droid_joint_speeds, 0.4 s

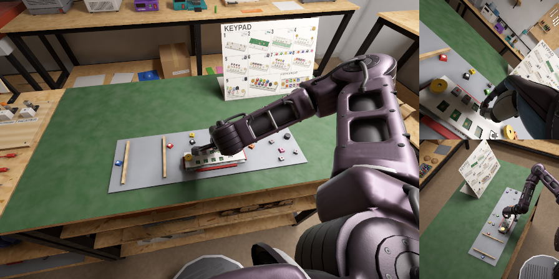R joints 96 54 -126 131 30 -75 111, 444 -192 62, 5 -2 -100, 96 -27 5, 3, tips 12 28 105, 14 49 106, 5 38 54, -8 35 49, -18 34 45. Torso joints 719. Base. Head -24 52. Camera 120 -32 554, 57 -25 -78, -40 -92 0

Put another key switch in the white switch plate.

[-0.06, -0.06, 0.01, -0.03, -0.04, 0.01, 0.00, 1.00, 0.000, 0.000, 0.000, 0.000, 0.000, 0.000, 0.000, 0.000, 0.000, 0.000, 0.000, 0.000, 0.000, 0.000, 0.000, -0.003, 0.000, 0.000, 0.000, 0.00, 0.00]
